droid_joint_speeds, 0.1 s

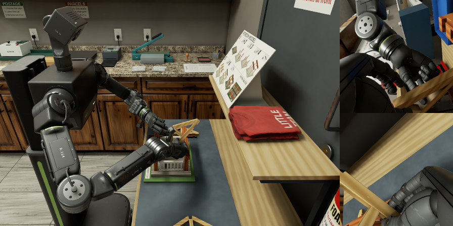R joints 36 53 -46 111 71 -39 103, 533 -109 205, 9 97 -21, 79 -19 -59, 12, tips 12 23 106, 16 47 106, 3 48 106, -8 34 56, -18 33 50. L joints 40 25 -66 125 -3 -44 -15, 474 -84 243, 91 -19 -36, 9 96 -28, 30, tips 12 -18 105, 20 -60 105, 5 -61 105, -8 -34 56, -18 -33 50. Torso joints 692. Base. Camera 481 -918 812, 0 87 -50, 100 0 0

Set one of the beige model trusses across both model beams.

[0.00, 0.00, 0.00, 0.00, 0.00, 0.00, 0.00, 1.00, 0.000, 0.000, 0.000, 0.000, 0.000, 0.000, 0.000, 0.000, 0.000, 0.000, 0.000, 0.000, 0.000, 0.000, 0.000, 0.02, -0.02, 0.01, -0.10, 0.02, 0.08, 0.00, 0.63, 0.000, 0.000, 0.000, 0.000, 0.000, 0.000, 0.000, 0.000, 0.000, 0.000, 0.000, 0.000, 0.000, 0.000, 0.000, 0.000, 0.000, 0.000, 0.00]
